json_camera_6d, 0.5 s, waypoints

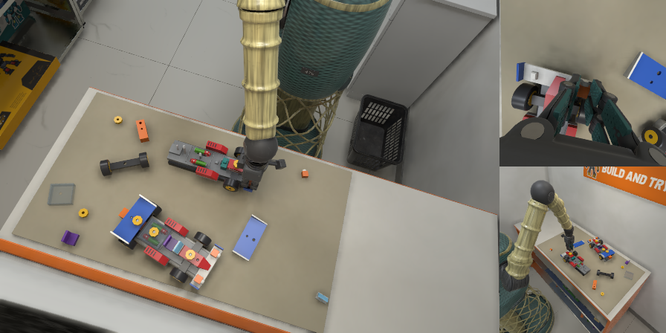R 4 43 1073, -10 41 91, -28 86 -42, 19. Base. Camera 1083, 11 -40 -91
{"arm": {"position": [0.004, 0.043, 1.073], "rotation": [0.955, 0.294, -0.026, -0.277, 0.864, -0.421], "gripper": 0.019}, "base": [0.000, 0.000, 0.000]}

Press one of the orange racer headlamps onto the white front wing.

{"arm": {"position": [0.003, 0.045, 1.079], "rotation": [0.955, 0.294, -0.028, -0.278, 0.865, -0.417], "gripper": 0.000}, "base": [0.000, 0.000, 0.000]}
